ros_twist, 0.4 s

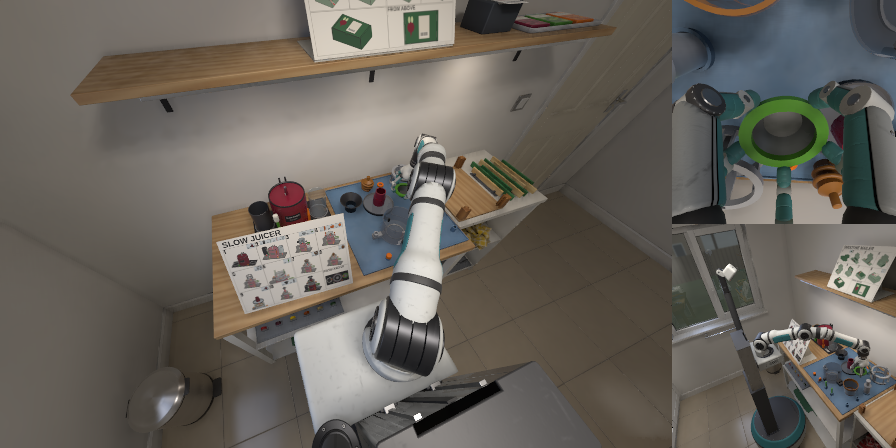R 658 -433 98, 7 6 -100, 69 72 9, 88, tips 0 -51 146, 50 -16 146, 31 43 146, -31 42 146, -50 -16 146. Base. Head -20 52. Camera 14 157 857, 58 -21 -79, -34 -94 0

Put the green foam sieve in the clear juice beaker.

twist: {linear: {x: 0.038, y: 0.170, z: 0.147}, angular: {x: -0.01, y: 0.00, z: 0.40}}
gripper: {position: 0.073}
thumb: {thumb_x: 0.000, thumb_y: -0.006, thumb_z: 0.003}
index: {index_x: 0.005, index_y: -0.001, index_z: 0.003}
middle: {middle_x: 0.004, middle_y: 0.003, middle_z: 0.003}
ring: {ring_x: -0.003, ring_y: 0.006, ring_z: 0.001}
little: {little_x: -0.006, little_y: -0.002, little_z: 0.002}
cmd_vel: {linear: {x: 0.000, y: 0.000}, angular: {z: 0.000}}
head: {pan: 0.00, tilt: 0.00}
